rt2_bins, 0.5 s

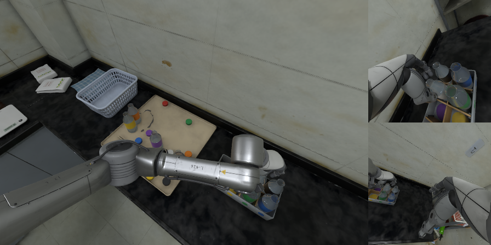R 631 -152 1206, 0 0 -100, 100 0 0, 104, tips 9 -10 133, 25 112 135, 7 113 135, -11 113 131. L 788 83 882, 3 0 -100, -91 42 -3, 48, tips 13 -18 134, 26 -82 135, 7 -83 135, -11 -45 67. Base. Camera 451 71 1470, 33 50 -80, 81 -58 -3

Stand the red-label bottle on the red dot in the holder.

0 128 128 128 128 128 128 0 128 128 128 128 128 128 128 128 128 128 128 128 111 150 163 128 128 128 128 128 128 128 128 128 128 128 128 128 128 128 129 128 128 128
